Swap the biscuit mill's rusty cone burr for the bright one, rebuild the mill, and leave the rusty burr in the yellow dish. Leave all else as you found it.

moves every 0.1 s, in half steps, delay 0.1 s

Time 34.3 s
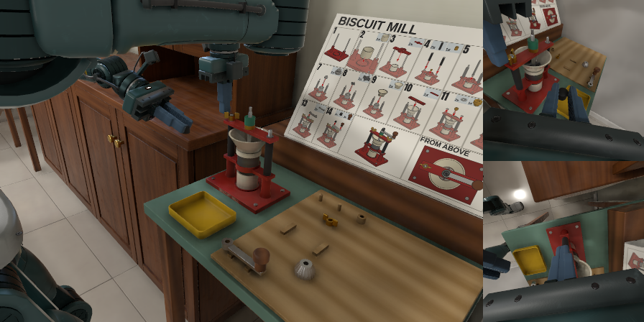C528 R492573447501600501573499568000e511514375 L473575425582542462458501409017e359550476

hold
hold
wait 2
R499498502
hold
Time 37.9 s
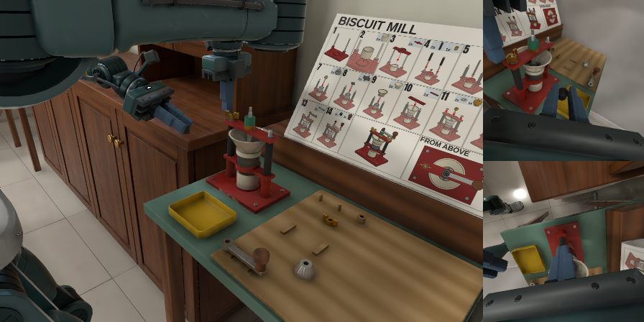C528 R492572448501600500573499568000e511513376 L474575425582542462458501409017e359551476

R511500452
R537500464
R550500484
R550500510
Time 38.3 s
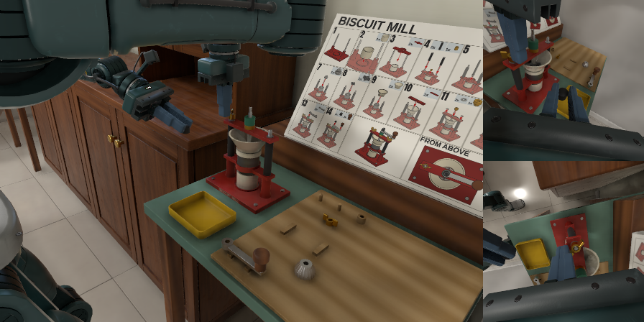C528 R493572439501600501573499568000e515513368 L473575425582542462458501409017e359551476

R537500533
R521500545
R492500549
R467500537
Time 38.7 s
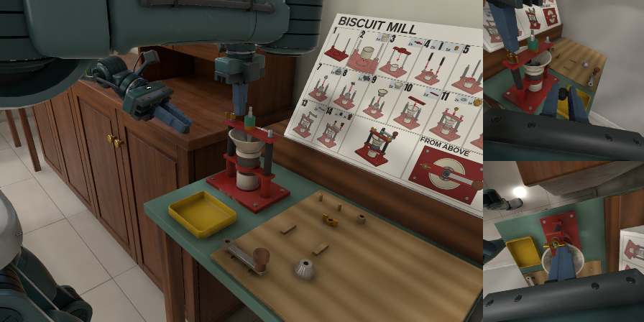C528 R501572442500600500573500568000e514513371 L473575425582542462458501409017e359551476

R450500523
R450500494
R462500469
R484500455
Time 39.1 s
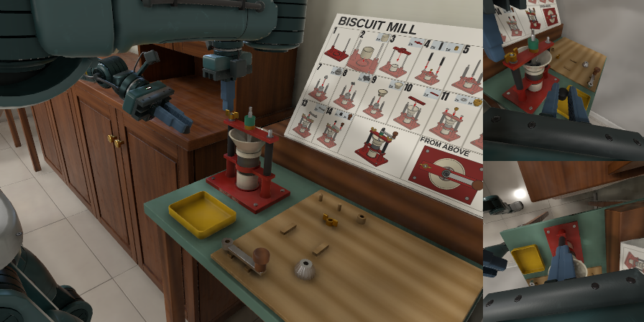C528 R493572448501600500573499568000e511513376 L474575425582542462458501409017e359551476

R507500452
R530500464
R547500480
R550500506
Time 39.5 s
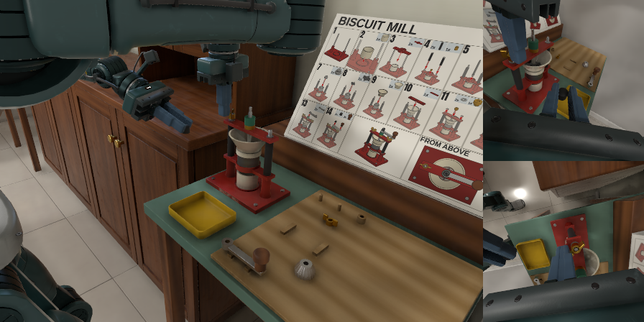C528 R492572440501600501573499568000e515513368 L473575425582542462458501409017e359551476

R542500529
R523500544
R500502551
R471500542
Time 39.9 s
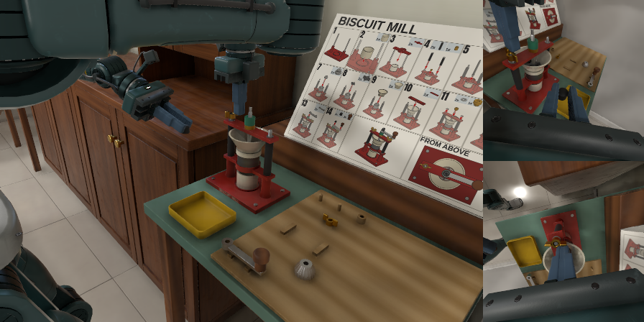C528 R501572443500600500573500568000e514513370 L474575425582542462458501409017e359551476

R452500531
R449500500
R460500472
R481500456
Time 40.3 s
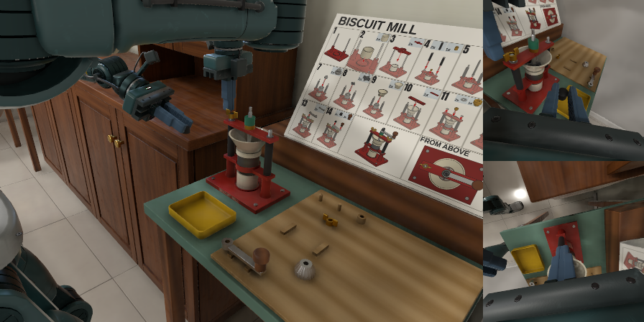C528 R493572448500600500573500568000e510513376 L474575425582542462458501409017e359551476

R505500452
R529500463
R542500476
R538502480
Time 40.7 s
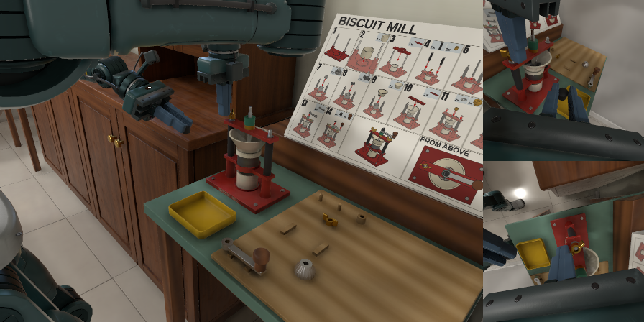C528 R492572440501600501573499568000e515513368 L474575425582542462458501409017e359551476

R526504483
R520506496
R520506509
R513504510
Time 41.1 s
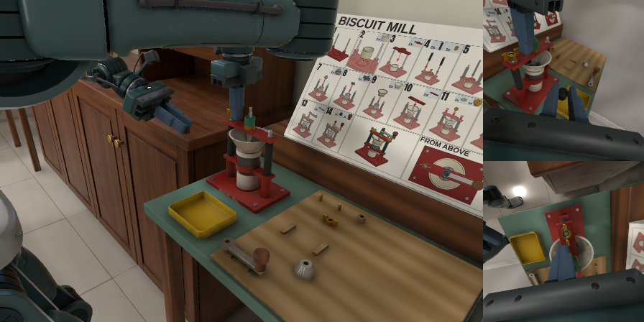C528 R500572436500600501573499568000e517514364 L474575425582542462458501409017e359551476

hold
hold
hold
R500500500500500500530
